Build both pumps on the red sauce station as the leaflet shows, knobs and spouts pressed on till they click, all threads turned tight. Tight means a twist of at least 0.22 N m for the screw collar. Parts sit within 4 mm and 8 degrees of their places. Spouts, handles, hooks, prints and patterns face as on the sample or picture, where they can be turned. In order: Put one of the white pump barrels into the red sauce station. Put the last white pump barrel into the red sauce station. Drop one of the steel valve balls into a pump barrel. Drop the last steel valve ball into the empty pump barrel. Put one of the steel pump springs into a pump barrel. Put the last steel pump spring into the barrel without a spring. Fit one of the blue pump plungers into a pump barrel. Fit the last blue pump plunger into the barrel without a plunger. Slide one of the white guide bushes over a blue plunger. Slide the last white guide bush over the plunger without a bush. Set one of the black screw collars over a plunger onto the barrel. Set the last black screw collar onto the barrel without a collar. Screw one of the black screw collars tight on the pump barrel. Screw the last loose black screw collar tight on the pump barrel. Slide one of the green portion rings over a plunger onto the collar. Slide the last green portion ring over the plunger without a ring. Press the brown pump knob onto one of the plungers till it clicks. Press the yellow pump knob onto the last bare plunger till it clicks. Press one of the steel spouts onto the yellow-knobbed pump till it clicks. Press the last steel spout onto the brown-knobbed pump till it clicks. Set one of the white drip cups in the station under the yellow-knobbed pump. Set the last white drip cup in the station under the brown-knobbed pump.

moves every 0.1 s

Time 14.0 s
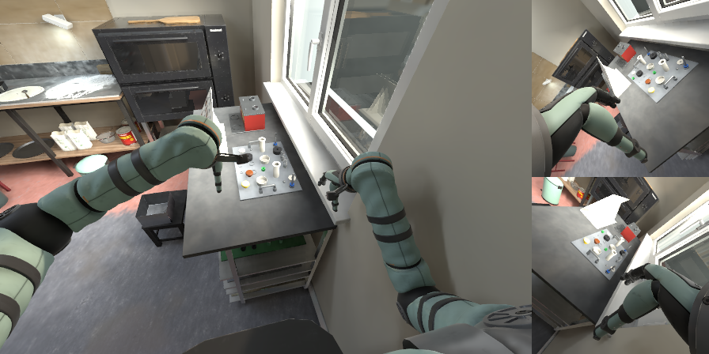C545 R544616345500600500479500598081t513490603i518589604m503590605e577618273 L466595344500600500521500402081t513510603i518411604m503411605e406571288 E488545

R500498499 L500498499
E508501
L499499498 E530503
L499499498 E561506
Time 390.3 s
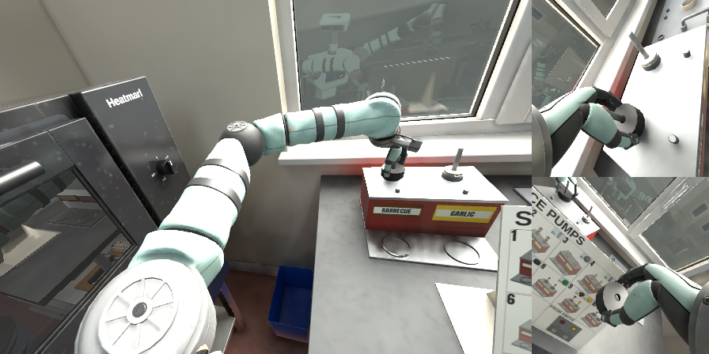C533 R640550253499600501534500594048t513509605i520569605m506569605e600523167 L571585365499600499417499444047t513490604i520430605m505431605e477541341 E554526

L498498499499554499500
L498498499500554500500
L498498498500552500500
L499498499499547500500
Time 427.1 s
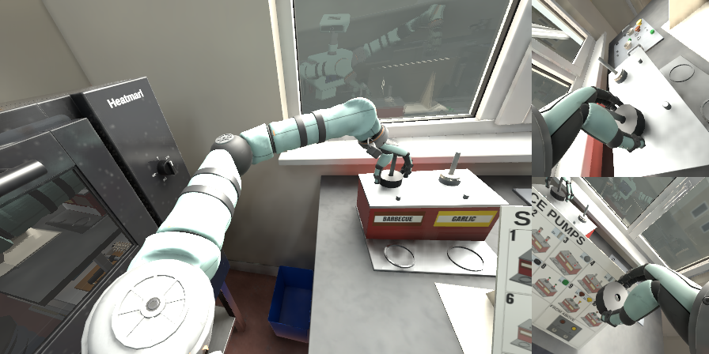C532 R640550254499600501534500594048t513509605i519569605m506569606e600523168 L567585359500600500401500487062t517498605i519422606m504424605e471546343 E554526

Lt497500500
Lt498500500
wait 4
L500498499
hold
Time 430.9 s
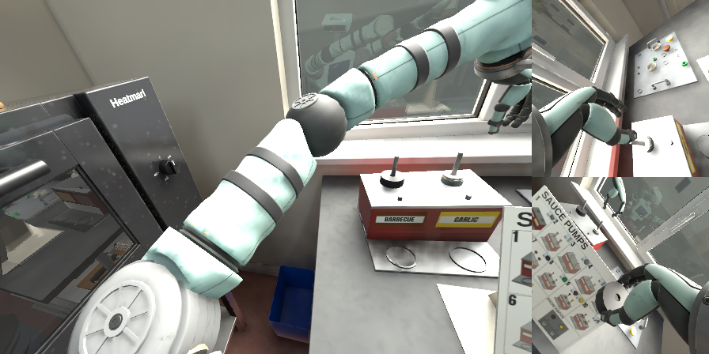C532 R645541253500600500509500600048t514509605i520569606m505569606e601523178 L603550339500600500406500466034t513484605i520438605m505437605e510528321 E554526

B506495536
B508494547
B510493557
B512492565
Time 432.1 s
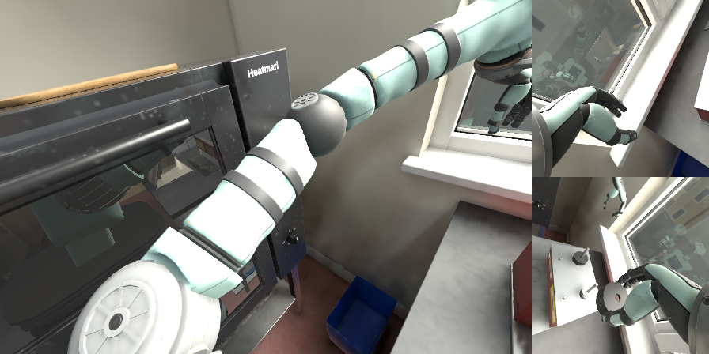C532 R645541253500600500509500600047t512509605i520569606m505569606e601523179 L603550339500600500406500466034t513484605i520438605m505437605e509528321 E554526

B506495537
Rt502520497 B505497526
B503499513
hold
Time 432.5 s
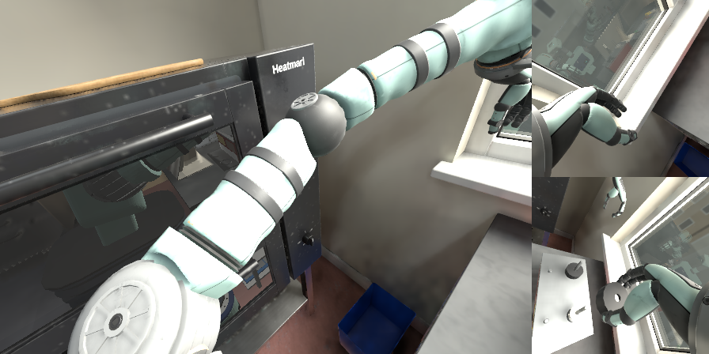C532 R645541252500600500509500600047t512509605i520569606m505569606e600523177 L603550339500600500406500466034t513484605i520438605m505437605e510528320 E554526

hold
hold
E493499
E473495
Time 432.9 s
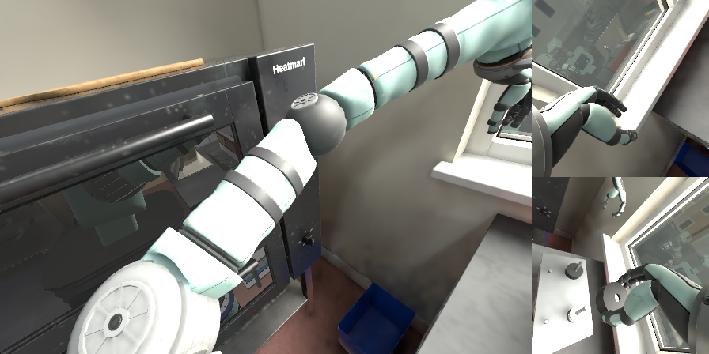C532 R645541253500600500509500600047t512509605i520569606m505569606e600523177 L603550340500600500406500466034t513484605i520438605m505437605e511528321 E554526

E444490
E413484
E385478
E363474
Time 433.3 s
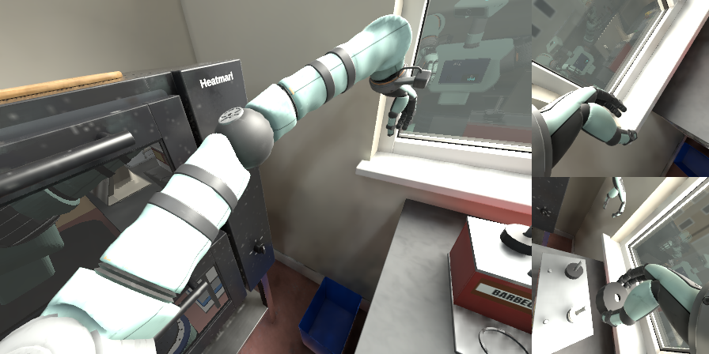C532 R632542289500600500483500599047t512509605i520569606m505569606e609523204 L569550362500600500418500443034t513484605i520438605m505437605e485528320 E539523

E348472
E342471
E346471
E359473
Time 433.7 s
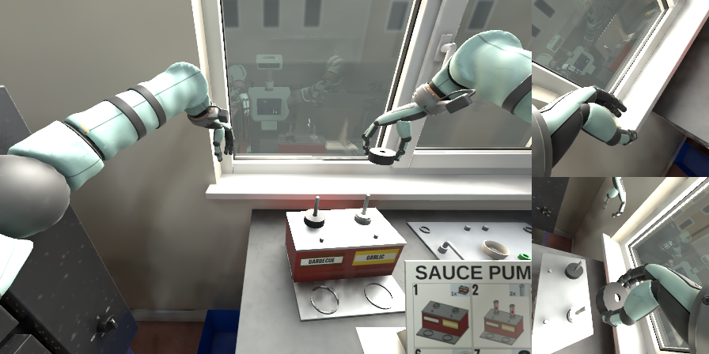C527 R554544361500600500422500562047t512509605i520569606m505569606e593526282 L458553373500600500477500403034t513484605i520438605m505437605e423531286 E496515

Rt502520497i498489498 E380477
E407483
E440489
hold
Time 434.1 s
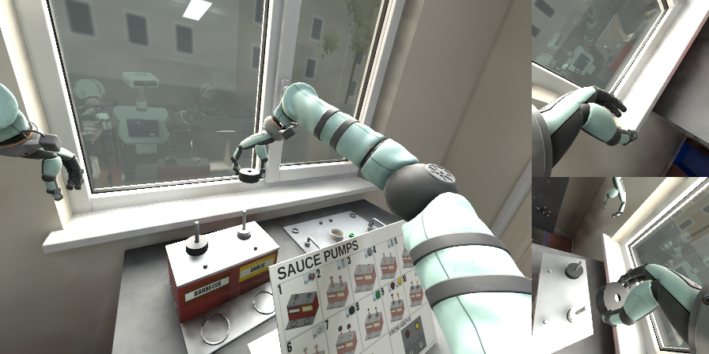C521 R489547371500600500403500523048t513509605i519569605m505569606e558529317 L398556342500600500521500402034t513484605i520438605m505437605e403534248 E470510

hold
hold
hold
hold
hold
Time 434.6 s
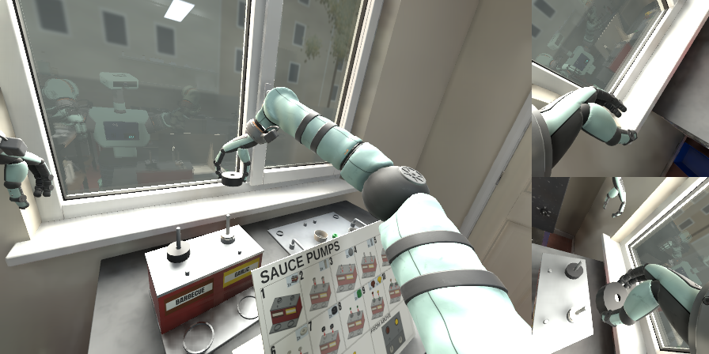C520 R483548371500600500402500519048t513509605i519569605m505569606e554529319 L393556337500600500525500403034t513484605i520438605m505437605e402534244 E468510

R500500498
R500509498
R499518497
R499522497
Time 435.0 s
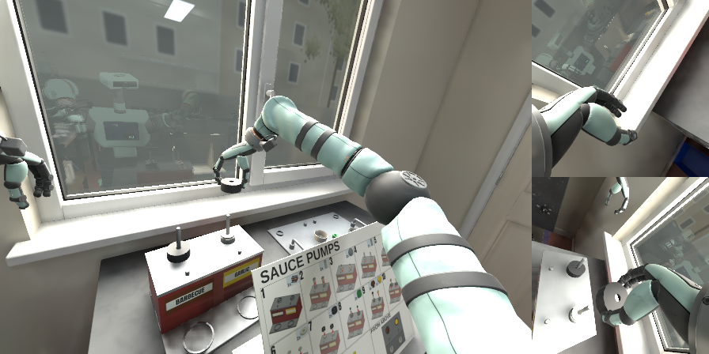C520 R483554370500600500402500519048t513509605i519569605m505569606e556531320 L393556337500600500525500403034t513484605i520438605m505437605e402534244 E468510

R499523498
R499523498
R499522497
R498522497
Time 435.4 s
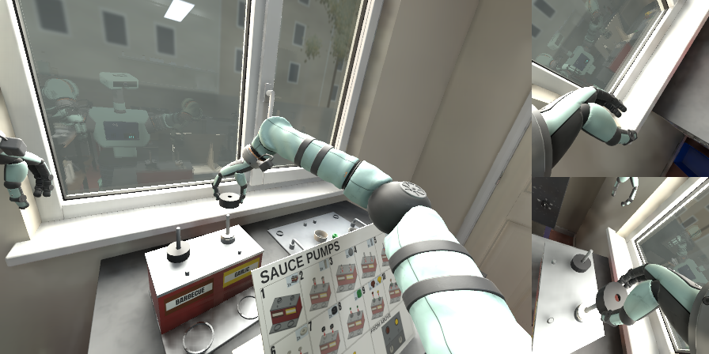C520 R482565370500600500402500519048t513509605i519569605m505569606e559536321 L393556337500600500525500403034t513484605i520438605m505437605e402534244 E468510

R499521497
R499516498
R500511498
R500511498
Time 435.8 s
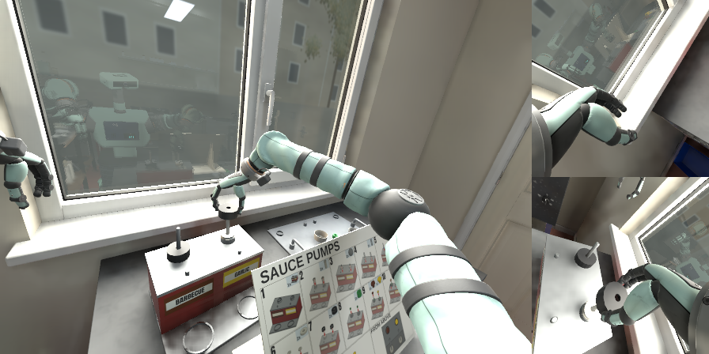C520 R482571370500600500402500519048t513509605i519569605m505569606e561540322 L393556337500600500525500403034t513484605i520438605m505437605e402534244 E468510

R500512498t500520497i499490499m501490498e499504501
R500517499
R501522499
R501524499
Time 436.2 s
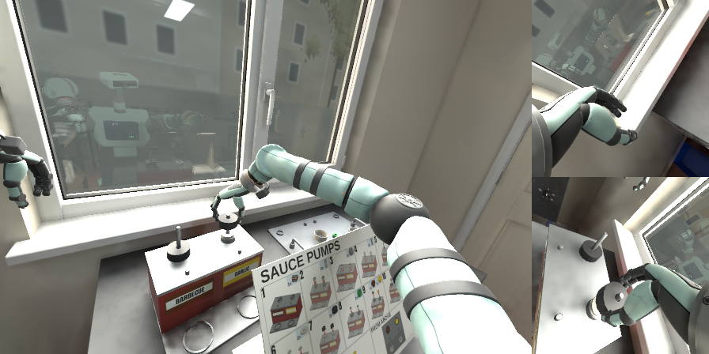C520 R482581370500600500402500519048t512509605i519569605m506569606e563542322 L393556337500600500525500403034t513484605i520438605m505437605e403534244 E468510

R501523499
R500519499
R500514499500501500500
R501507498500508500500
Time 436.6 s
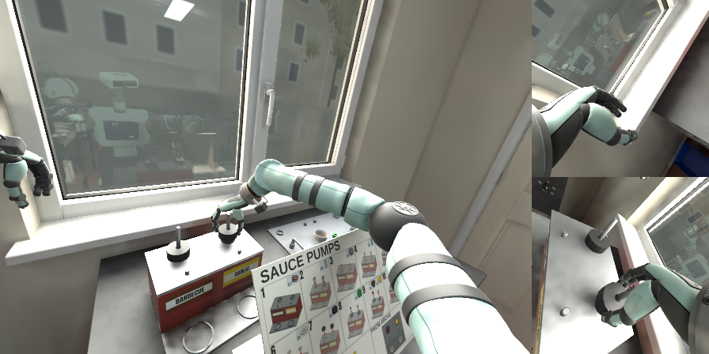C520 R482589370500600500402500519048t512509605i519569605m506569606e563546323 L393556337500600500525500403034t513484605i520438605m505437605e402534244 E468510

R501500498500517500500
R501500499500532499500
R501500498500545499500e499474495
R501500498500551500500
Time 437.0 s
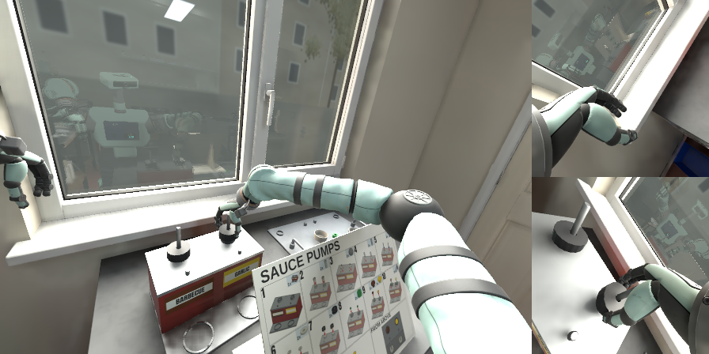C520 R483589370500600499427501568048t510509604i519569605m506569605e566540321 L393556337500600500525500403034t513484605i520438605m505437605e403534244 E468510

R501500498500552500500t504520497
R501500498501552500500
R501500498501552499500
R501500498500552499500
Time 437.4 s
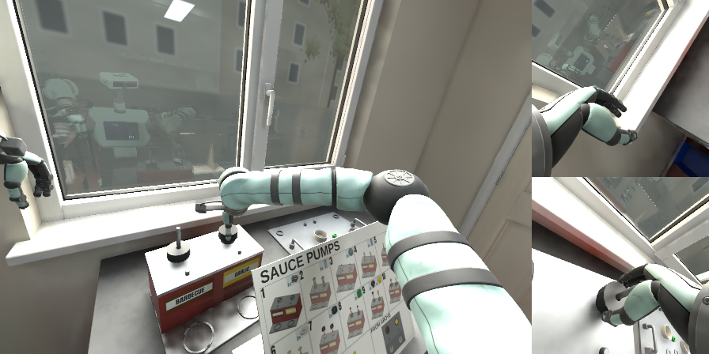C520 R483590371500600500496500600048t512510604i519570605m506570605e555531320 L393556337500600500525500403034t513484605i520438605m505437605e403534244 E468510

R500500498500552499500
R501500498500552499500e443493492
R501500498500553499500
R501499498501552499500
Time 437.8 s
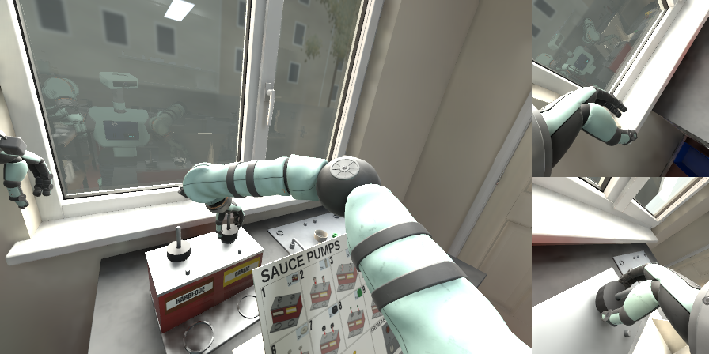C520 R483589371500600500568500573048t513510604i520570605m506569605e534527317 L393556337500600500525500403034t513484605i520438605m505437605e403534244 E468510

R500499498501548499500t501515499i499491500m499492499
R500499498500531500500t500505500i500497500m500497500
R501499498500512500500t500499500i500501500m500501500
Rt500499500i500501500
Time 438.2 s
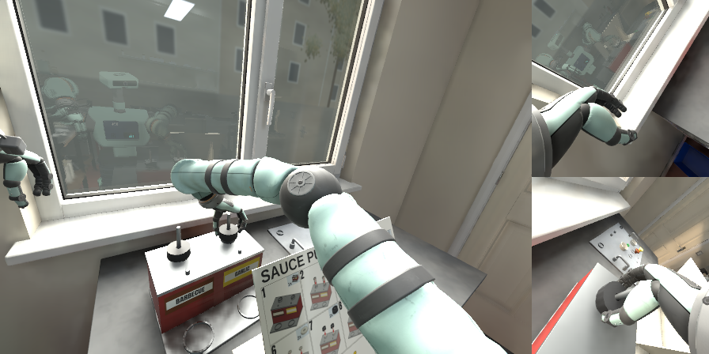C520 R483589370500600500590500543051t513508605i520571605m506571606e520531314 L393556337500600500525500403034t513484605i520438605m505437605e403534244 E468510

R501499498500496500500t500498500i500502500m500502500
R501499498500477500500t500498500i500502500m500502500
R501499499500457500500t500494500i500505500m500506500
R501498499500448500500t500495500i500505500
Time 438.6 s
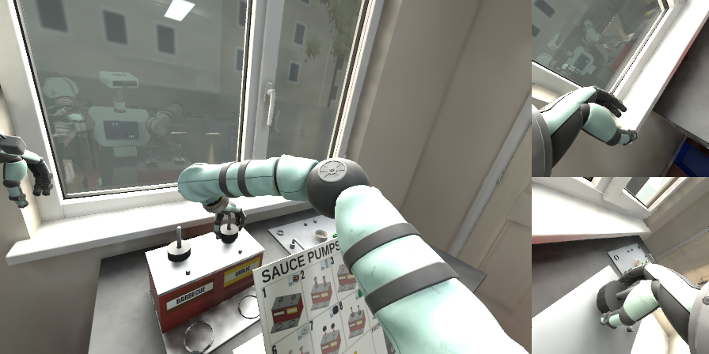C520 R483590370501600500570500571056t513506605i520573605m506573606e530528316 L393556337500600500525500403034t513484605i520438605m505437605e403534244 E468510

R501497498500447501500t500497500i500503500m499503500
R501498499500447501500m499500500
R501499499500447501500i500499500e548512507
R501499499499447500500
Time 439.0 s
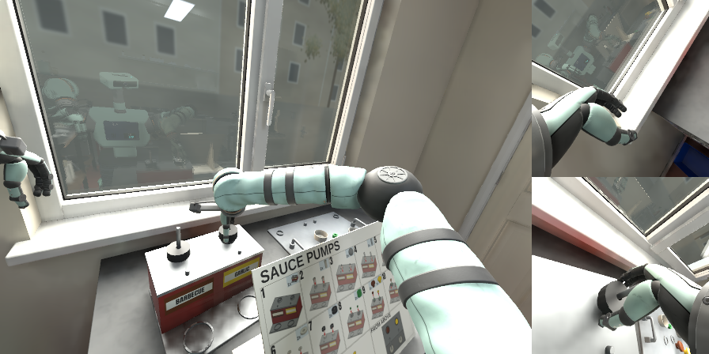C520 R482590370501600500486500599061t513503605i520576605m505576606e552530319 L393556337500600500525500403034t513484605i520438605m505437605e402534244 E468510

R501498499499447500500t500502500i500497500m500498500
R501499500500447501500t500504500i500494500m500495500
R501499500500447501500t500504500
R501499500499447501500t500504500i500495500m500495500
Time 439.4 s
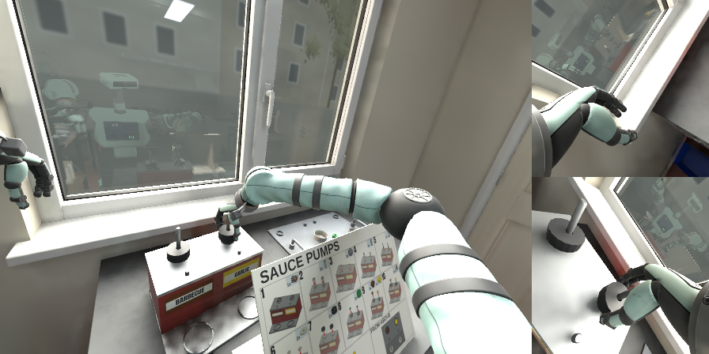C520 R482590370501600501425500566055t513506605i520572605m505573606e565538321 L393556337500600500525500403034t513484605i520438605m505437605e402534244 E468510

R501499500499450501500t500504500i500499500m500500499
R500499499500469501500t500504500
R500498498500489501500t500504500m500501500
Rt500503500i500498500m500498500
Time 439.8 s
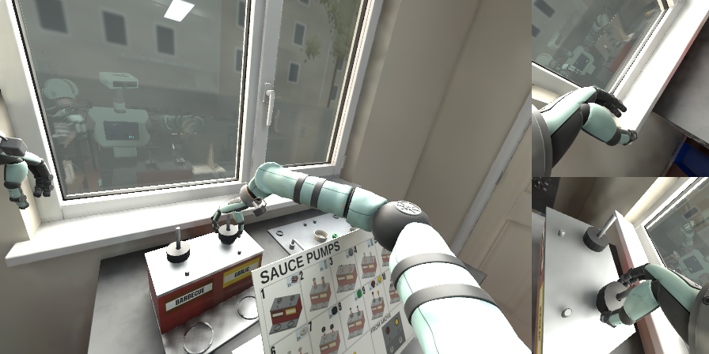C520 R483590370500600500403500524052t513508605i520571605m505572605e565546322 L393556337500600500525500403034t513484605i520438605m505437605e402534244 E468510

Rt500510499i500494500m500494500
Rt500517498i499490500m500490499
Rt501519497i499490499m500490498
Rt501520497i499489499m500489498
R499498499
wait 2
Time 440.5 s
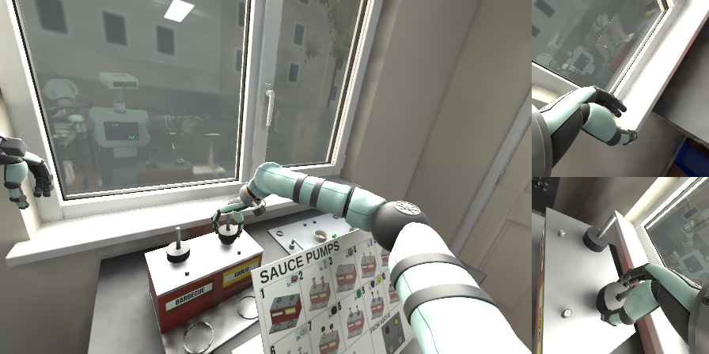C520 R482590371500600500403500524048t513509605i520569605m505570605e564546323 L393556337500600500525500403034t513484605i520438605m505437605e402534244 E468510

R500499499500523499500
R500499499500545499500
R500499498500552500500e494471494 Le503502504
R500499498500553501500
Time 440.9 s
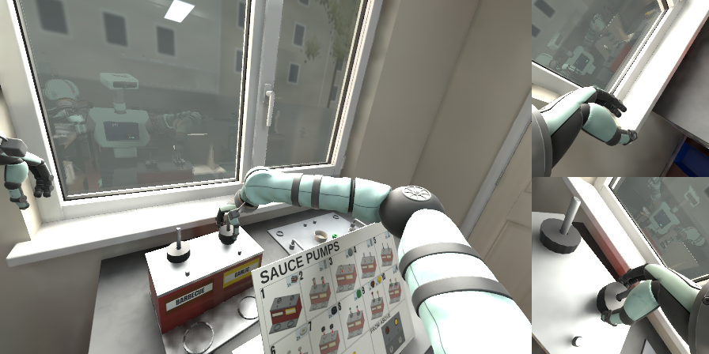C520 R482590371500600499436501577048t513510605i520569605m505570605e565538321 L392556338500600500525500403034t513484605i520438605m505437605e402535244 E468510

R500499498500554500500
R500499498500554499500
R500499498501554499500
R500499498501554499500e446488494
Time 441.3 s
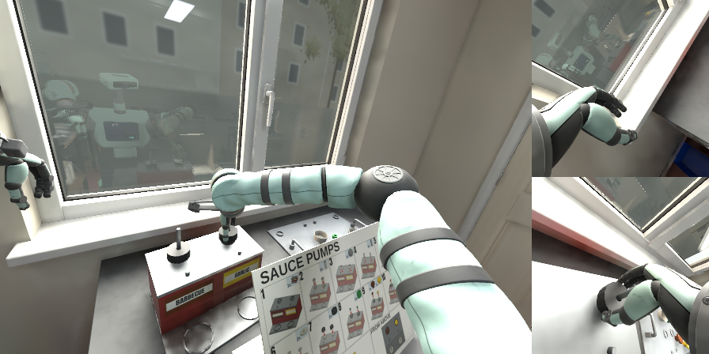C520 R482591371500600500512500599048t513510605i520569605m505570605e551529319 L393557338500600500525500403034t513484605i520438605m505437605e403535244 E468510

R500499498500554499500
R501499498500554499500
R501499498500553499500
R501498498500550500500t501516498i499492499m500493499
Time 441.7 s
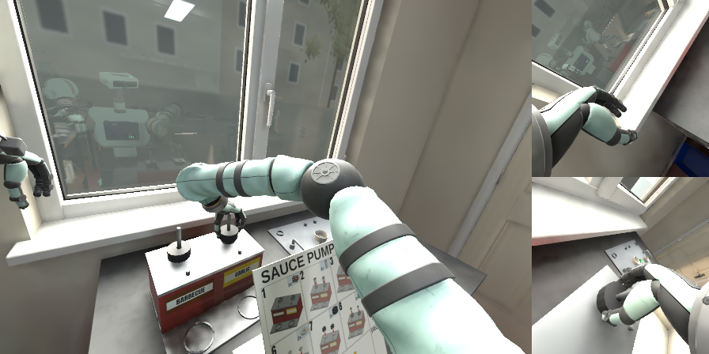C520 R483590371500600500575500567048t513510605i520569605m505570605e528528315 L393556337500600500525500403034t513484605i520438605m505437605e403535244 E468510

R500498497500531500500t500505500i500497500m500498500
R500498497500510500500t500499500i500501500m500501500
Rt500498500i500501500m500501500
R501498497500496500500t500498500i500501500m500501500
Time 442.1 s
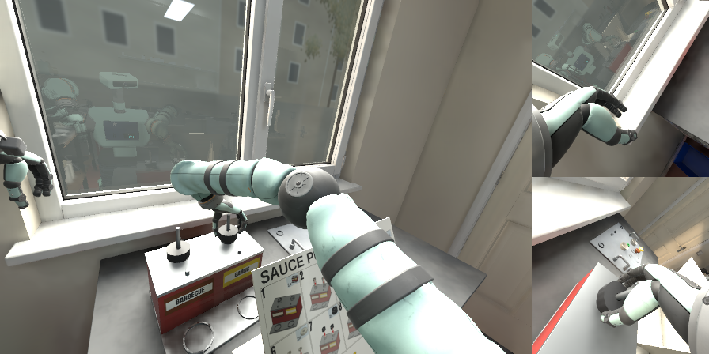C520 R483590370500600500590500544052t513508605i521571605m505572605e519532313 L393556337500600500525500403034t513484605i520438605m505437605e402535244 E468510

R501499498500476500500t500498500i499502500m500502500
R501499499500456500500t500495500i499505500m500505500
R501498498500447500500
R501498498500445501500m500502500
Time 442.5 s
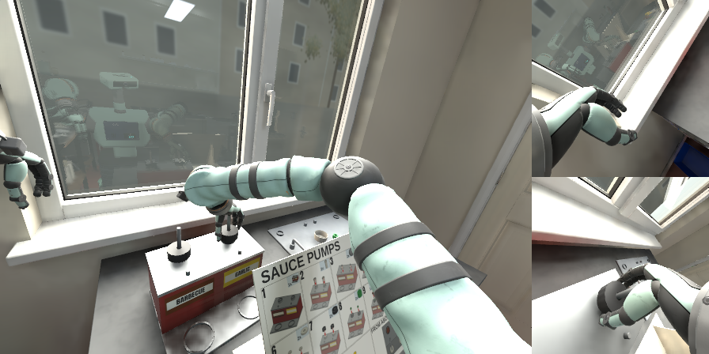C520 R483590370501600500554500584059t513504605i520575605m505576605e535527317 L393556337500600500525500403034t513484605i520438605m505437605e403535244 E468510

R501499499500445501500i500501500e552506509
R501499500500446500500
R500498499500446500500
R501498499499446501500t499502500i500497500m500497500
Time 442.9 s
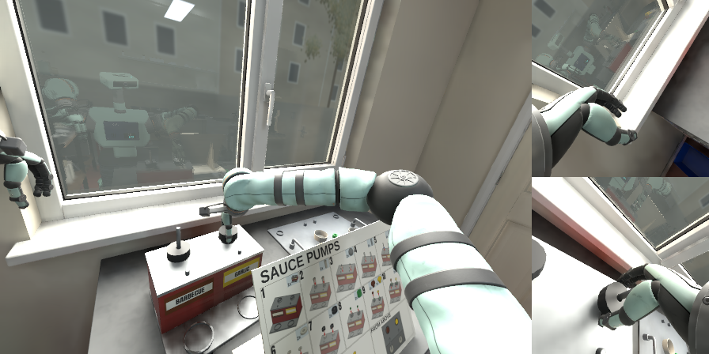C520 R482590370501600500464500593061t513503605i520576605m505576605e557531320 L393556337500600500525500403034t513484605i520438605m505437605e403535244 E468510

R502499499499445501500t499504500i500495500m500495500
R501499500500445501500m500495500
R501499500500446501500t500504500i500495500m500495500
R500498500499450501500t500504500i500495500m500500499
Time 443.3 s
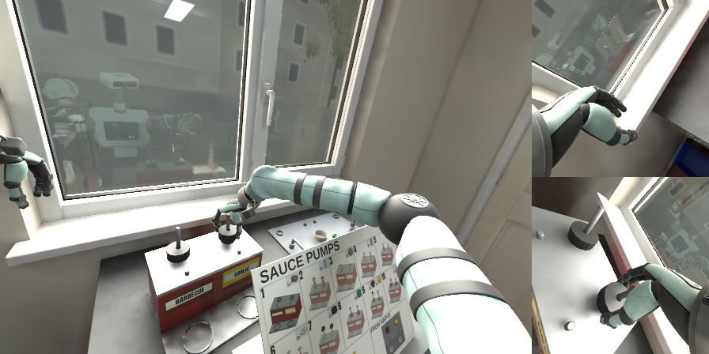C520 R483590370501600500407501537052t513507605i520571605m505571606e565541321 L393556337500600500525500403034t513484605i520438605m505437605e402535244 E468510

R500498499499468501500t500504500i500495500m500501500
R500499498500488501500t500499500i499500500m500499500
Rt500507500i500498500m500495500
Rt500515499i499494500m500491499
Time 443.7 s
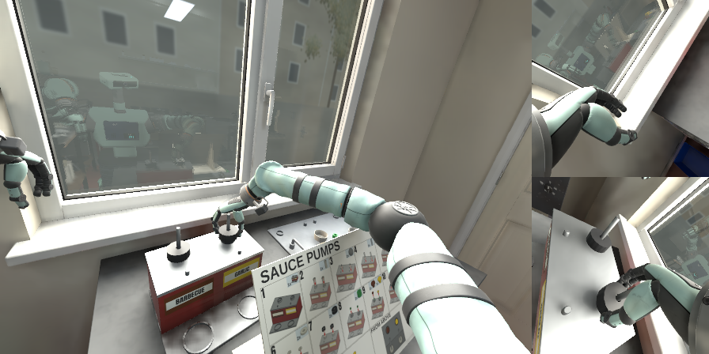C520 R483590370500600500402500518051t513507605i520570605m505570605e564546323 L393556337500600500525500403034t513484605i520438605m505437605e402535244 E468510

R500499499500504500500t500520497i500491499m500490498
R500499499500524500500
R500499499500544499500t501520497i499490499m500489498e503473494
R500499498500552500500
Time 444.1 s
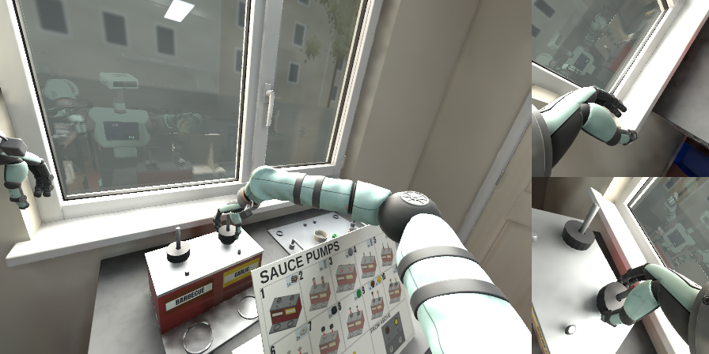C520 R482590371501600500414501551048t513509605i520568605m505569605e565540321 L393556337500600500525500403034t513484605i520438605m505437605e402535244 E468510

R500499498500554500500
R500499498500555500500
R500499498501555500500
R500499498501555500500
